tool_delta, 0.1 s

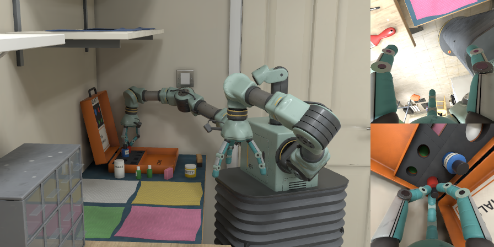R -277 573 2211, -11 99 1, -99 -11 -6, 12, tips 0 -11 146, 16 9 147, -11 5 145. L 152 419 1327, 0 100 0, -17 0 99, 142, tips 0 82 147, 71 -41 147, -71 -41 147. Base. Camera 643, 0 21 98, 100 0 0

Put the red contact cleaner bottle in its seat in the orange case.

R500500500500500500508t500489500i502502499m492506501 L500500500 B500500500
